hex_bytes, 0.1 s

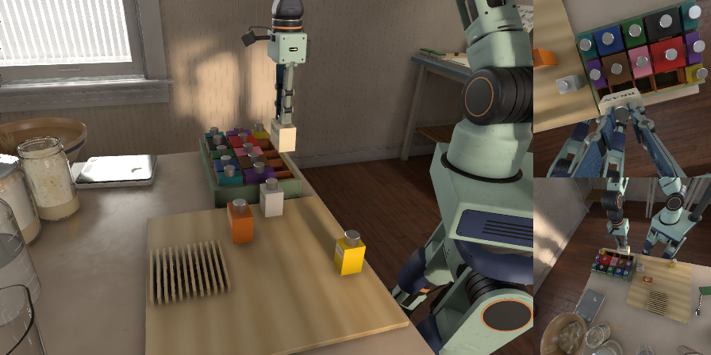R 46 292 831, 0 100 -2, -27 2 96, 25. Base. Camera 480, 1 49 87, 100 -2 0

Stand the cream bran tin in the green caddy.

80E94C81B800800800FE9800800800
